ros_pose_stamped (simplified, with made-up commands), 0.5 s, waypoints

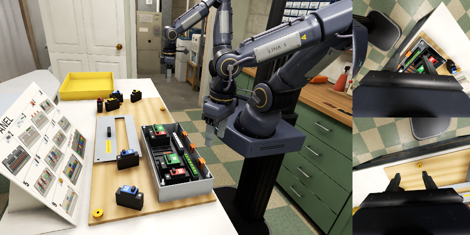R 320 -297 183, 0 0 -100, 13 99 0, 60. L 319 302 183, 1 0 -100, 82 57 1, 60. Base. Camera 602 810 532, -26 -85 -45, -96 27 6
right_pose: {position: {x: 0.3203, y: -0.2974, z: 0.1831}, orientation: {x: 0.065, y: 0.998, z: 0.001, w: 0.000}}
right_gripper: {position: 0.0595}
left_pose: {position: {x: 0.3189, y: 0.3025, z: 0.1835}, orientation: {x: 0.462, y: 0.887, z: 0.003, w: 0.001}}
left_gripper: {position: 0.0602}
base: {forward: 0.0000, left: 0.0000, turn_left: 0.000}

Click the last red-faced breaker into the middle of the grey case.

right_pose: {position: {x: 0.3201, y: -0.2972, z: 0.1833}, orientation: {x: 0.064, y: 0.998, z: 0.000, w: 0.001}}
left_pose: {position: {x: 0.3188, y: 0.3031, z: 0.1841}, orientation: {x: 0.469, y: 0.883, z: -0.001, w: 0.002}}
left_gripper: {position: 0.0592}
base: {forward: -0.0011, left: -0.0001, turn_left: 0.151}
